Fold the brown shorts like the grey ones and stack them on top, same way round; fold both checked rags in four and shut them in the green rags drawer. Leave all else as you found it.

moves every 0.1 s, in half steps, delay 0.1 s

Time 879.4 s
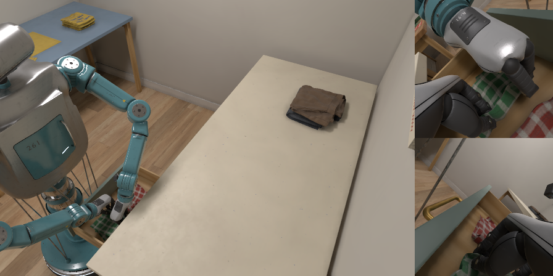C545 R393795430511598517552479583001t514533625i521547625m506549626e340712354 L412795418511598518552479583000t516464625i522450625m504454625e433701485

L500500500
hold
Rt504533486
Rt503524491i499490495m499495496 Lt502477491i498511495m500501497
Rt501506498i500508501m499510499 Lt500497498i499491501m500487500
Rt501492500i500521501m498517500 Lt499511500i500482500m500480502
Rt500489500i499523501m499514499 Lt499515500i499481500m500478501
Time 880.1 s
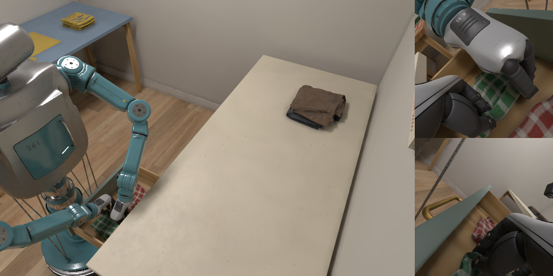C545 R393795430512598517552479583003t515535624i523551625m505555625e340712355 L412795418511598518552479583000t516461624i522445626m504448624e433701485

Rt500487501i498518500m499514500 Lt499515501i499486499
Rt500494500i499507499m500507499 Lt500507500i500494500m500493499
Rm500504500 Lt500502500i500499500m500498500
Ri500499500
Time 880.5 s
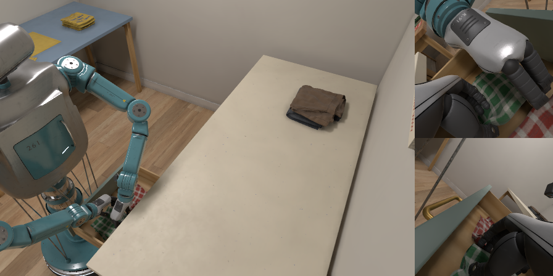C545 R393795430512598517552479583032t515523624i521571625m504570625e341712355 L412795418511598518552479583032t515476624i521430625m504430625e433701485

hold
hold
Rt500501500
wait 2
R499490502499500502500 L500490500
R499476502 L500476500497500501500
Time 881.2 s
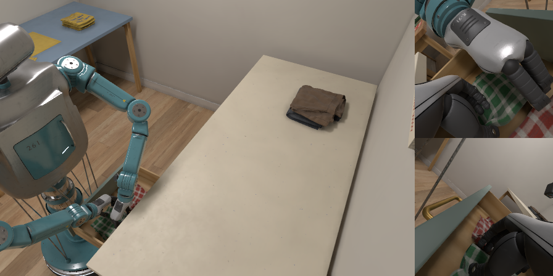C545 R393794430511598517552479583032t515524624i521570625m504570625e340712354 L412794418511598518552479583032t515477624i521430625m504429625e433701485

R496462498497500503500 L502462501495500502500
R496454494497500503500 L503454503497500503500
R493450490494500504500 L502452505497500503500
R491452487494500504500 L503452508497500503500
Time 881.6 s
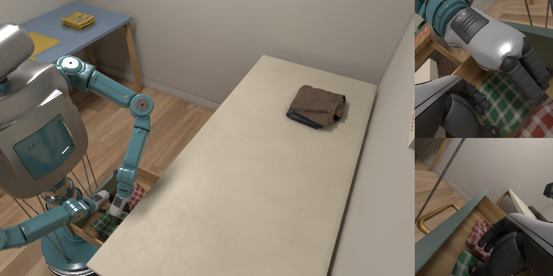C545 R392785429509599514552483584031t515524624i521570625m504570625e336710351 L412785418509599514553483583032t515477624i521430625m504429625e437696490

R488454483494500504500 L505454509497500503500
R485454480494500504500 L505454509497500503500e517470521
R481456478494500504500 L504456511497500503500
R482456476494500504500 L504456511497500503500
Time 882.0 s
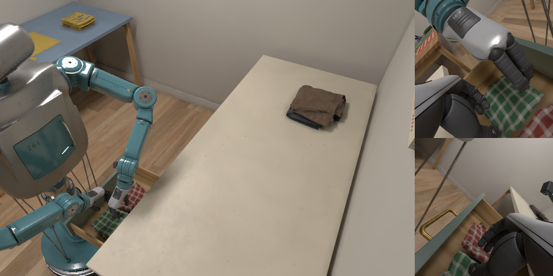C545 R389775424507599510553488584031t515524624i521570625m504570625e333706345 L413775420508599511553486584032t515477624i521430625m504429625e440690495

R482456476494500504500 L504456511497500503500
R481456478493500506500 L504456511497500503500
R481456478495500506500 L504456511497500503500
R481456478496500505500 L505456509497500503500
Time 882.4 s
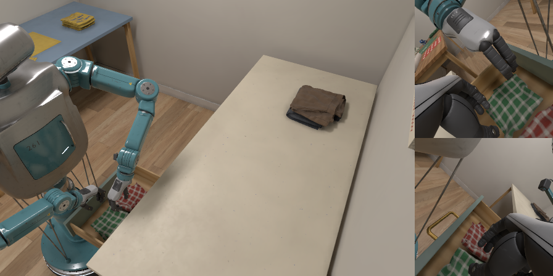C545 R386767420504600505553493584031t515524624i521570625m504570625e331702341 L414767422506599509553489584032t515477624i521430625m504429625e442687499

R482456476494500504500 L504458511497500503500
R481458478494500504500 L504458511497500503500e507474523
R486466483494500504500 L503464508e506476516
R491476487 L502474505499500502500e504484511
